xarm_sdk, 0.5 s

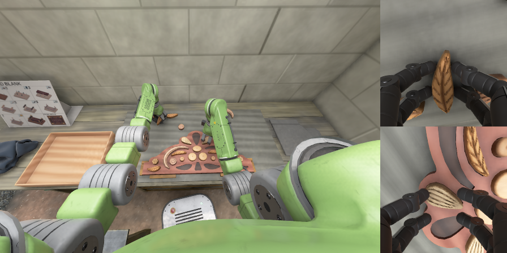R 433 -197 85, 0 0 -100, -76 65 0, 34, tips 18 -25 147, 18 25 147, -18 25 147, -18 -25 147. L 669 80 31, 1 0 -100, 43 90 0, 18, tips 19 16 147, 18 -17 147, -18 -21 147, -18 21 147. Base. Camera 104 -16 734, 55 -12 -83, -21 -98 0
right.set_servo_cartesian([433.1, -197.5, 85.1, -179.9, 0.0, -130.2])
right.set_gripper_position(230)
right.move_thumb(18.1, -25.1, 146.9)
right.move_index(18.4, 25.0, 146.7)
right.move_middle(-18.4, 24.7, 146.7)
right.move_ring(-18.4, -25.0, 146.8)
left.set_servo_cartesian([668.5, 80.0, 30.9, 179.8, 0.5, 154.6])
left.set_gripper_position(119)
left.move_thumb(18.7, 16.3, 146.7)
left.move_index(18.4, -17.4, 146.9)
left.move_middle(-18.4, -21.4, 146.8)
left.move_ring(-18.4, 21.0, 147.0)
base.move(0.0, 0.0, 0.0)

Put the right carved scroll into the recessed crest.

right.set_servo_cartesian([433.2, -197.5, 85.0, -179.9, -0.1, -130.2])
right.set_gripper_position(232)
right.move_thumb(18.1, -24.9, 147.0)
right.move_index(18.4, 25.3, 146.7)
right.move_middle(-18.4, 25.5, 146.8)
right.move_ring(-18.4, -25.3, 146.9)
left.set_servo_cartesian([668.8, 79.9, 30.6, 179.8, 0.4, 154.6])
left.set_gripper_position(0)
left.move_thumb(18.7, 7.4, 142.0)
left.move_index(18.4, -3.4, 140.8)
left.move_middle(-18.4, -5.9, 140.4)
left.move_ring(-18.4, 3.7, 140.0)
